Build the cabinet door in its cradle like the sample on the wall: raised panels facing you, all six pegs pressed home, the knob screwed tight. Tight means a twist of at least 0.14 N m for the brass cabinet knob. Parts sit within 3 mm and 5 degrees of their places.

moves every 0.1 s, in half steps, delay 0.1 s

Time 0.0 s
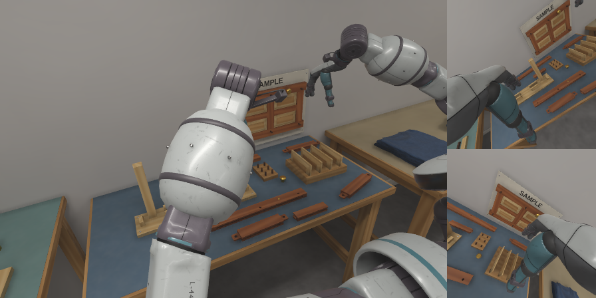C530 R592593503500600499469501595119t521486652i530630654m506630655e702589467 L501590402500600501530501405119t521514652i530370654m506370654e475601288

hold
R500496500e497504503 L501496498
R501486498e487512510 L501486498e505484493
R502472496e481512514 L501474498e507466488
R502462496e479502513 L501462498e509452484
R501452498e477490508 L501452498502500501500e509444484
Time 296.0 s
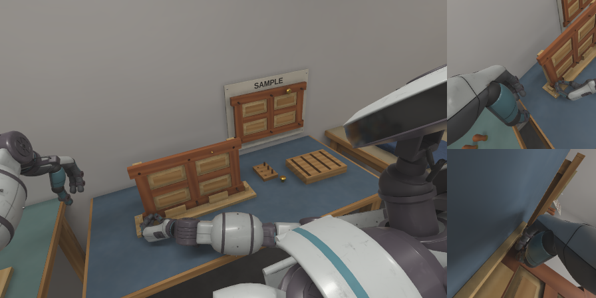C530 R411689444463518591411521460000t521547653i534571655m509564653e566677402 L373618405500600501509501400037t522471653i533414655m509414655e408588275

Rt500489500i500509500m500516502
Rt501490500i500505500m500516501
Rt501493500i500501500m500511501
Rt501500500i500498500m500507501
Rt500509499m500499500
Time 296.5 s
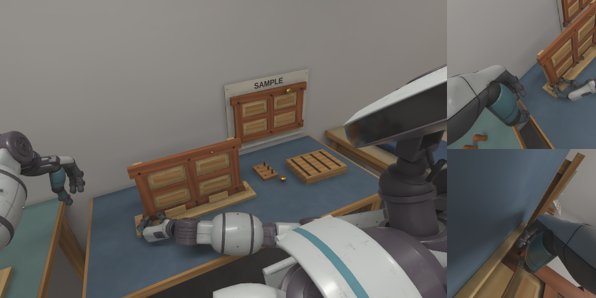C530 R412689444463518591411521460025t522535653i534579654m509582654e566677402 L373618405500600501509501400037t522471653i533414655m509414655e408588275

Rt501520495i499493498m500491498
Rt503530490i498488496m499485496
Rt503527489i498488495m499486495
R500498496t502515495i499493498m500493498
R503498477t501506498i500497499m500500501e504498506
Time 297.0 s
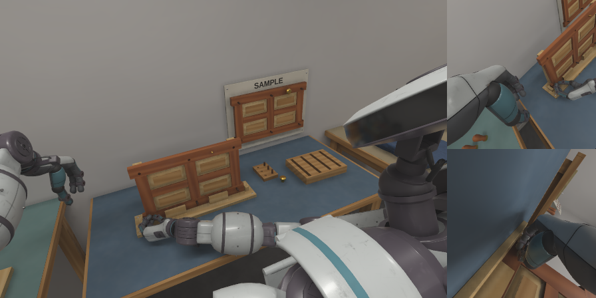C530 R412689445463518591411521460000t522554649i533571652m508569650e566677402 L373618406500600501509501400037t522471653i533414655m509414655e408588275

R505498458496502503500t501499501i500500501m501505503e506494514
R499496457488502505500t500492503i500503501m501507503e500488518
R489496472479504507500t500491504e489480517
R483496485474504507500t499487503i500503501m500504502e482472518
R481498488474504507500t499490502i500504501m500505503e482470518
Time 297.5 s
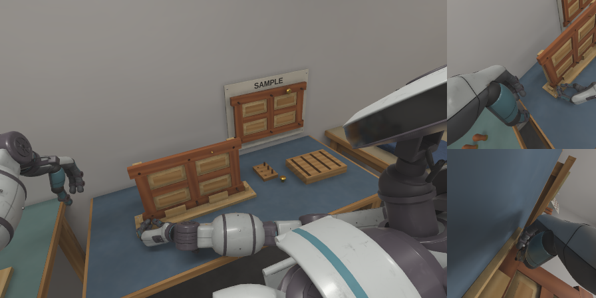C530 R412689438464524590410515460005t522549651i534575654m509574653e566675405 L373618405500600501509501400037t522471653i533414655m509414655e408588275

R484498496481504506500m500505502e485474517
R488500505487502504500m501505501e488478514
R493500505m501503501e495486511
R496498503
R500502500500500500500i500499500m500499500
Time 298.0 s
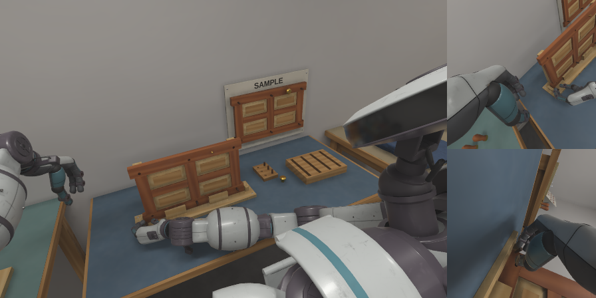C530 R408689437465535587408505461020t521539653i534579655m509580655e563669409 L373618406500600501509501400037t522471653i533414655m509414655e408588275

Rt500499500m500498499
Ri500499500
hold
R501500503
R501504507e501490512
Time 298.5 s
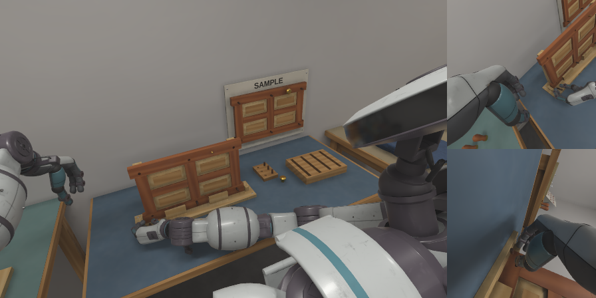C530 R408690437465535587408505461020t521538653i534578655m510579655e563669409 L373618405500600501509501400037t522471653i533414655m509414655e408588275

R498506513e500482518
R496504518e496478521
R495502520e495476520
R495500520e495474520
R494500517e495478515
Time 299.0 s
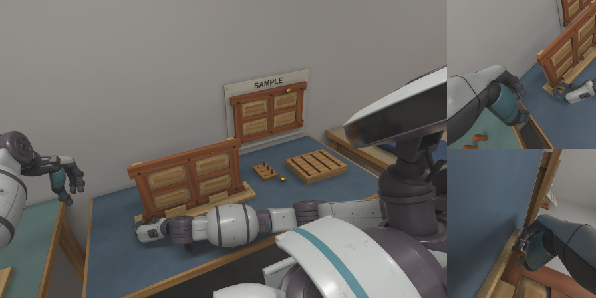C530 R408691440465535587408505461020t521538653i534578655m510579655e563665413 L373618406500600501509501400037t522471653i533414655m509414655e408588275

hold
hold
hold
hold
hold
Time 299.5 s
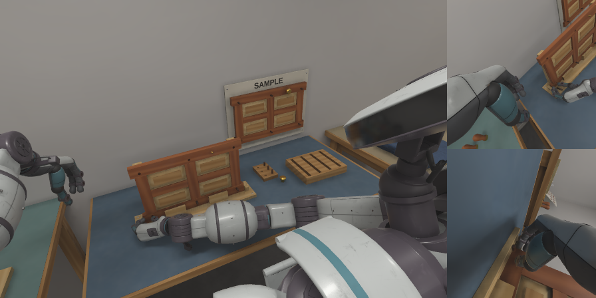C530 R407690441465536586408505461019t521538653i534576654m510579655e562663415 L373618405500600501509501400037t522471653i533414655m509414655e408588275

Ri500503501
Li500498500
Lt499508502i498488503m499508496
Lt499523502i495476502m498523476
Lt500533500i491467499m499531452
Ri500504501 Lt501533497i492472497m501521452
Li493482496m501507470
